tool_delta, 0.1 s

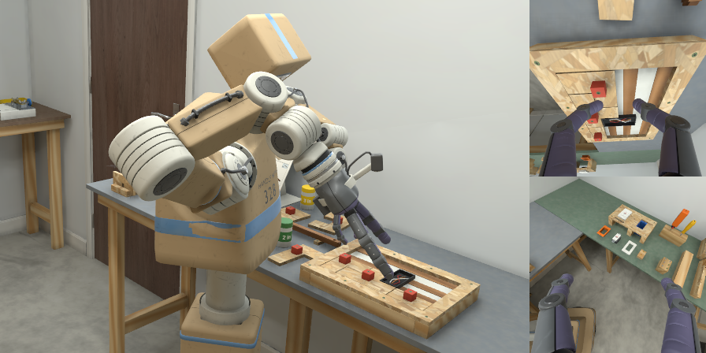R 215 395 875, 66 73 -16, -17 -6 -98, 126, tips 0 -74 146, 0 74 147. L 303 711 1667, 30 92 -25, 68 -1 74, 43, tips 0 30 145, 0 -29 146. Base. Camera 1675, 2 31 95, 100 -7 0

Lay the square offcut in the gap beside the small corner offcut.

R500499500500500500500 L514551489495507503501t500500500i500500500 B500500500
